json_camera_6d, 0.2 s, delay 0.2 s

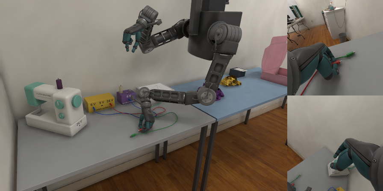R -67 -237 992, -19 96 23, -70 4 -72, 10, tips 15 29 124, 15 65 126, 7 43 74, -10 40 66. L -9 205 1118, -32 93 19, -53 -34 77, 0, tips 17 -35 106, 19 -55 108, 7 -44 65, -10 -41 57. Base. Camera 1443, 1 -92 -40
{"right": {"position": [-0.067, -0.237, 0.992], "rotation": [0.692, 0.293, -0.660, -0.698, 0.037, -0.715], "gripper": 0.010, "thumb": [0.015, 0.029, 0.124], "index": [0.015, 0.065, 0.126], "middle": [0.007, 0.043, 0.074], "ring": [-0.010, 0.040, 0.066]}, "left": {"position": [-0.009, 0.205, 1.118], "rotation": [-0.782, -0.149, -0.606, -0.535, -0.340, 0.774], "gripper": 0.000, "thumb": [0.017, -0.035, 0.106], "index": [0.019, -0.055, 0.108], "middle": [0.007, -0.044, 0.065], "ring": [-0.010, -0.041, 0.057]}, "base": [0.000, 0.000, 0.000]}

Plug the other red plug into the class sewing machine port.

{"right": {"position": [-0.067, -0.237, 0.991], "rotation": [0.692, 0.293, -0.660, -0.698, 0.036, -0.716], "gripper": 0.010, "thumb": [0.015, 0.028, 0.124], "index": [0.015, 0.065, 0.125], "middle": [0.006, 0.043, 0.074], "ring": [-0.010, 0.041, 0.065]}, "left": {"position": [-0.046, 0.150, 1.141], "rotation": [-0.892, -0.247, -0.378, -0.264, -0.394, 0.881], "gripper": 0.000, "thumb": [0.019, -0.049, 0.099], "index": [0.022, -0.041, 0.099], "middle": [0.007, -0.045, 0.063], "ring": [-0.010, -0.041, 0.057]}, "base": [0.000, 0.000, 0.000]}
